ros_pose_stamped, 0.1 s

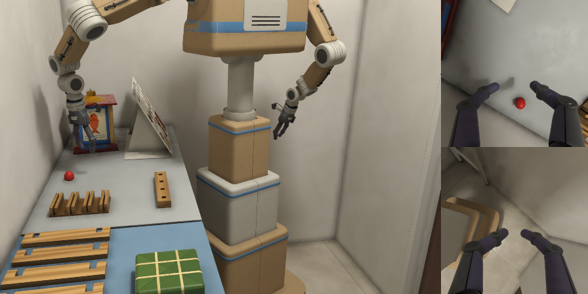R 122 -333 791, 41 -1 -91, 25 -96 12, 21, tips 0 -19 146, 0 19 147. L 187 541 874, 3 -14 -99, -98 -21 0, 54, tips 0 36 146, 0 -35 146. Base. Camera -1170 936 1341, 77 -55 -32, -58 -81 2
right_pose: {position: {x: 0.1216, y: -0.3327, z: 0.7911}, orientation: {x: 0.969, y: 0.135, z: 0.206, w: 0.033}}
right_gripper: {position: 0.0210}
right_thumb: {thumb_x: 0.0000, thumb_y: -0.0190, thumb_z: 0.1460}
right_index: {index_x: 0.0000, index_y: 0.0187, index_z: 0.1465}
left_pose: {position: {x: 0.1867, y: 0.5414, z: 0.8741}, orientation: {x: 0.777, y: -0.625, z: 0.056, w: 0.047}}
left_gripper: {position: 0.0537}
left_thumb: {thumb_x: 0.0000, thumb_y: 0.0355, thumb_z: 0.1457}
left_index: {index_x: 0.0000, index_y: -0.0348, index_z: 0.1465}
base: {forward: 0.0000, left: 0.0000, turn_left: 0.000}

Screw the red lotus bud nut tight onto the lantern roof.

right_pose: {position: {x: 0.1216, y: -0.3330, z: 0.7911}, orientation: {x: 0.969, y: 0.135, z: 0.205, w: 0.033}}
right_gripper: {position: 0.0209}
right_index: {index_x: 0.0000, index_y: 0.0191, index_z: 0.1465}
left_pose: {position: {x: 0.1690, y: 0.5842, z: 0.8773}, orientation: {x: 0.745, y: -0.666, z: 0.030, w: 0.029}}
left_gripper: {position: 0.0546}
left_thumb: {thumb_x: 0.0000, thumb_y: 0.0357, thumb_z: 0.1457}
left_index: {index_x: 0.0000, index_y: -0.0357, index_z: 0.1464}
